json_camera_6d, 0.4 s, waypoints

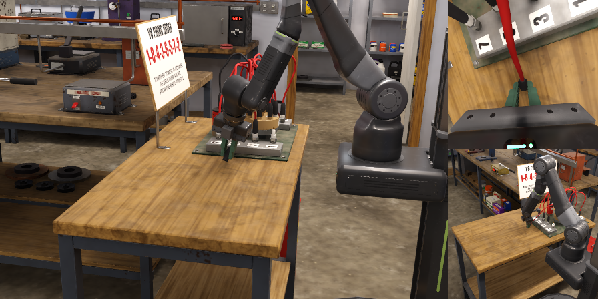R 10 11 1761, -14 82 56, 89 35 -29, 17. Base. Camera 576, 2 -95 -30
{"arm": {"position": [0.010, 0.011, 1.761], "rotation": [0.426, -0.461, 0.779, 0.894, 0.345, -0.285], "gripper": 0.017}, "base": [0.000, 0.000, 0.000]}

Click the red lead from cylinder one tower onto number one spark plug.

{"arm": {"position": [0.058, -0.049, 1.773], "rotation": [0.271, -0.644, 0.716, 0.962, 0.192, -0.192], "gripper": 0.000}, "base": [0.000, 0.000, 0.000]}
